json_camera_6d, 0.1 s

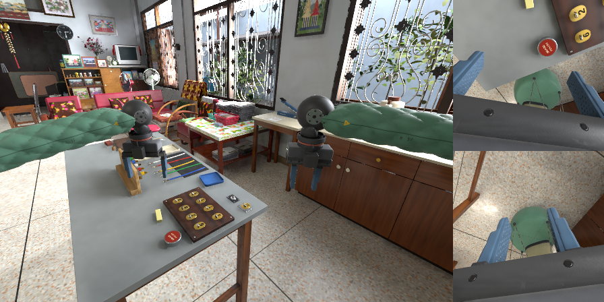R 223 97 587, 0 92 39, 98 7 -17, 48. L -274 79 700, 0 92 39, 100 0 -1, 110. Camera 617, 0 -92 -40
{"right": {"position": [0.223, 0.097, 0.587], "rotation": [0.183, -0.381, 0.906, 0.983, 0.070, -0.169], "gripper": 0.048}, "left": {"position": [-0.274, 0.079, 0.700], "rotation": [0.009, -0.393, 0.920, 1.000, 0.005, -0.008], "gripper": 0.110}}

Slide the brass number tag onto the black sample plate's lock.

{"right": {"position": [0.198, 0.099, 0.636], "rotation": [0.276, -0.379, 0.883, 0.961, 0.108, -0.254], "gripper": 0.048}, "left": {"position": [-0.275, 0.079, 0.699], "rotation": [0.009, -0.394, 0.919, 1.000, 0.004, -0.008], "gripper": 0.110}}
